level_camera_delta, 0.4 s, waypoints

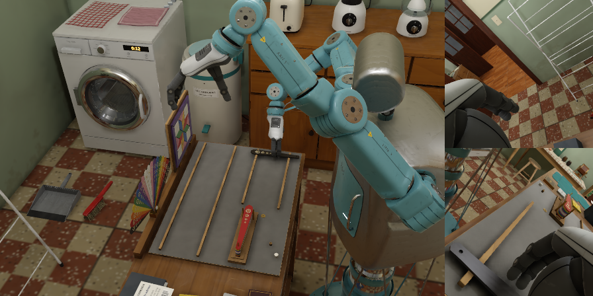R 162 1188 1422, 1 100 -4, -20 -3 -98, 28, tips 15 25 124, 24 68 125, 7 68 125. L -72 589 891, 0 100 0, 99 0 12, 96, tips 15 12 123, 21 -106 124, 4 -106 125. Base. Camera 1225, -3 63 77, 100 4 0

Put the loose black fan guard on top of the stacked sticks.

R499511498499500500498t500502500i500499500m499499500 L500500500 B500500500
